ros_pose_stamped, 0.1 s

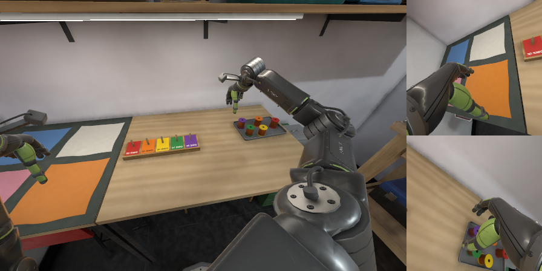R 486 -559 994, 0 0 -100, 86 -51 0, 73, tips 15 3 124, 24 92 125, 6 90 126, -10 40 66, -21 39 60. L 573 138 1009, 0 0 -100, -100 0 0, 96, tips 15 12 123, 21 -106 124, 4 -106 125, -13 -107 122, -28 -104 102. Base. Head -39 40. Camera 88 -56 1335, 59 -48 -65, -63 -78 0
right_pose: {position: {x: 0.4859, y: -0.5595, z: 0.9938}, orientation: {x: -0.869, y: -0.496, z: -0.002, w: 0.001}}
right_gripper: {position: 0.0734}
right_thumb: {thumb_x: 0.0153, thumb_y: 0.0025, thumb_z: 0.1244}
right_index: {index_x: 0.0237, index_y: 0.0917, index_z: 0.1254}
right_middle: {middle_x: 0.0060, middle_y: 0.0902, middle_z: 0.1256}
right_ring: {ring_x: -0.0096, ring_y: 0.0403, ring_z: 0.0665}
right_little: {little_x: -0.0212, little_y: 0.0392, little_z: 0.0598}
left_pose: {position: {x: 0.5733, y: 0.1384, z: 1.0090}, orientation: {x: 0.707, y: -0.707, z: -0.001, w: 0.000}}
left_gripper: {position: 0.0960}
left_thumb: {thumb_x: 0.0150, thumb_y: 0.0120, thumb_z: 0.1231}
left_index: {index_x: 0.0211, index_y: -0.1056, index_z: 0.1242}
left_middle: {middle_x: 0.0040, middle_y: -0.1062, middle_z: 0.1253}
left_ring: {ring_x: -0.0126, ring_y: -0.1069, ring_z: 0.1215}
left_little: {little_x: -0.0282, little_y: -0.1044, little_z: 0.1022}
base: {forward: 0.0000, left: 0.0000, turn_left: 0.000}
head: {pan: -0.681, tilt: 0.700}

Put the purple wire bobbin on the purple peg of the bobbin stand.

right_pose: {position: {x: 0.4855, y: -0.5908, z: 0.9833}, orientation: {x: -0.887, y: -0.461, z: -0.002, w: 0.000}}
right_gripper: {position: 0.0632}
right_thumb: {thumb_x: 0.0153, thumb_y: 0.0127, thumb_z: 0.1248}
right_index: {index_x: 0.0237, index_y: 0.0857, index_z: 0.1258}
right_middle: {middle_x: 0.0060, middle_y: 0.0866, middle_z: 0.1250}
right_ring: {ring_x: -0.0096, ring_y: 0.0403, ring_z: 0.0649}
right_little: {little_x: -0.0216, little_y: 0.0394, little_z: 0.0594}
left_pose: {position: {x: 0.5732, y: 0.1383, z: 1.0091}, orientation: {x: 0.707, y: -0.707, z: -0.001, w: 0.000}}
base: {forward: 0.0000, left: -0.0001, turn_left: 0.000}
